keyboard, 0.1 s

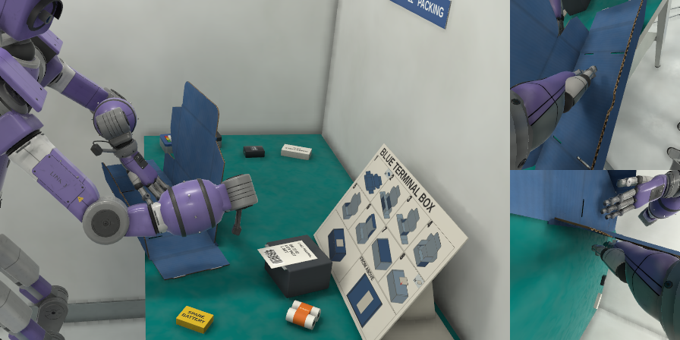R 25 755 1302, 55 56 62, -80 13 59, 36, tips 48 97 88, 26 142 99, 5 154 102, -18 145 98. L -272 796 1370, -21 97 13, -94 -24 25, 28, tips 56 -104 74, 26 -143 97, 4 -150 106, -18 -144 97. Base. Camera 1646, 3 45 89, 100 -6 0

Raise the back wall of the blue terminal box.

R> x1 L> f1 w7
